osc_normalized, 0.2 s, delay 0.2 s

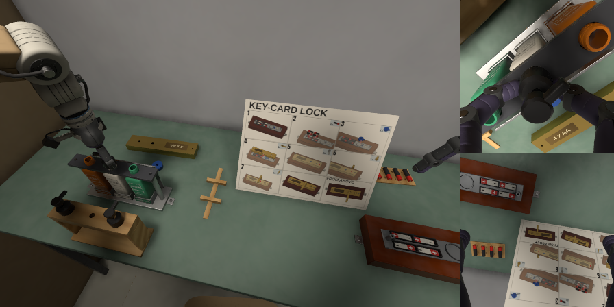R 310 -357 374, 0 0 -100, 0 100 0, 126, tips 0 -74 146, 0 74 147. L 451 360 174, 2 1 -100, 71 70 2, 26, tips 0 21 146, 0 -21 146. Base. Head 3 49. Camera 94 4 634, 66 3 -75, 5 -100 0

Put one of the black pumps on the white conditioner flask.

[0.000, 0.000, 0.000, 0.000, 0.000, 0.000, -1.00, 0.000, 0.000, 0.000, 0.000, 0.000, 0.000, -0.003, -0.005, -0.001, -0.005, -0.007, -0.651, 0.83, 0.000, 0.000, 0.000, 0.000, 0.000, 0.000, 0.000, 0.000, 0.000, 0.000, 0.000]
